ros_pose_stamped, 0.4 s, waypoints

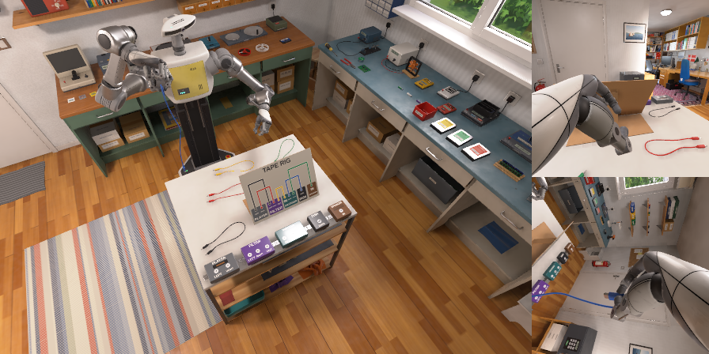R 709 -162 768, 74 -3 -67, 13 99 9, 0, tips 18 43 122, 20 60 124, 7 49 68, -11 47 60. L 562 252 248, 39 -59 -71, -92 -16 -37, 14, tips 16 -29 122, 18 -72 124, 7 -47 80, -11 -44 71. Base. Camera 1685 -165 1408, -56 23 -79, 40 92 -2
right_pose: {position: {x: 0.7091, y: -0.1622, z: 0.7679}, orientation: {x: 0.076, y: 0.910, z: 0.015, w: 0.408}}
right_gripper: {position: 0.0000}
right_thumb: {thumb_x: 0.0184, thumb_y: 0.0425, thumb_z: 0.1217}
right_index: {index_x: 0.0200, index_y: 0.0604, index_z: 0.1237}
right_middle: {middle_x: 0.0073, middle_y: 0.0491, middle_z: 0.0677}
right_ring: {ring_x: -0.0112, ring_y: 0.0471, ring_z: 0.0601}
left_pose: {position: {x: 0.5623, y: 0.2524, z: 0.2482}, orientation: {x: 0.662, y: -0.644, z: 0.374, w: 0.084}}
left_gripper: {position: 0.0144}
left_thumb: {thumb_x: 0.0161, thumb_y: -0.0291, thumb_z: 0.1222}
left_index: {index_x: 0.0177, index_y: -0.0724, index_z: 0.1236}
left_middle: {middle_x: 0.0067, middle_y: -0.0470, middle_z: 0.0802}
left_ring: {ring_x: -0.0107, ring_y: -0.0438, ring_z: 0.0714}
base: {forward: 0.0000, left: 0.0000, turn_left: 0.000}

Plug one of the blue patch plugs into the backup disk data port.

right_pose: {position: {x: 0.7410, y: -0.2063, z: 0.8189}, orientation: {x: 0.073, y: 0.896, z: -0.008, w: 0.438}}
right_thumb: {thumb_x: 0.0193, thumb_y: 0.0651, thumb_z: 0.1106}
right_index: {index_x: 0.0236, index_y: 0.0373, index_z: 0.1085}
right_middle: {middle_x: 0.0073, middle_y: 0.0491, middle_z: 0.0678}
right_ring: {ring_x: -0.0112, ring_y: 0.0470, ring_z: 0.0602}
left_pose: {position: {x: 0.5622, y: 0.2526, z: 0.2482}, orientation: {x: 0.662, y: -0.645, z: 0.374, w: 0.084}}
left_gripper: {position: 0.0141}
left_thumb: {thumb_x: 0.0158, thumb_y: -0.0292, thumb_z: 0.1222}
left_index: {index_x: 0.0175, index_y: -0.0716, index_z: 0.1238}
left_middle: {middle_x: 0.0071, middle_y: -0.0475, middle_z: 0.0809}
left_ring: {ring_x: -0.0107, ring_y: -0.0438, ring_z: 0.0713}
